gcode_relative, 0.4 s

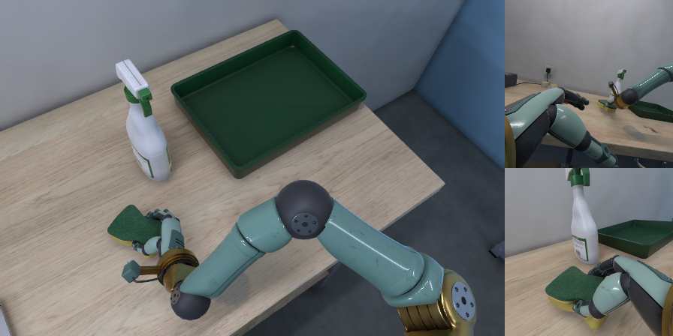R 529 -254 44, 76 -12 -64, -15 -99 0, 35, tips 12 18 104, 18 65 105, 3 67 106. L 384 91 126, -25 -87 -42, -88 39 -26, 81, tips 13 10 103, 18 -89 104, 3 -89 105. Camera 328 -4 736, 4 -53 -85, -98 -18 6

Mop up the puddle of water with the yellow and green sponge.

T1 G91 G1 X-83.1 Y17.9 Z-1.5 A-0.1 B-0.4 C-6.1 S25.8
T1 M100 (thumb) 0.0 -4.4 1.2
T1 M100 (index) 1.0 2.0 0.0
T1 M100 (middle) 0.0 1.7 0.7
T2 G91 G1 X0.1 Y0.4 Z-0.1
